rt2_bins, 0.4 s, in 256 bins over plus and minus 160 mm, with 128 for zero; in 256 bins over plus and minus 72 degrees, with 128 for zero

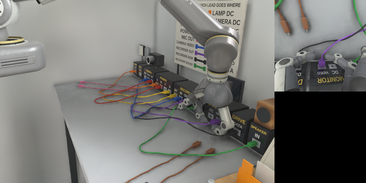R 535 -448 889, 12 10 -99, 24 96 13, 29, tips 0 -28 158, 30 124 157, 0 25 160, -30 106 172. Base. Camera -112 -824 1267, 62 71 -34, 75 -66 0

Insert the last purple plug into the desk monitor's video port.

0 126 129 127 130 127 127 230 128 131 128 128 127 129 128 123 128 128 116 142 128 128 128
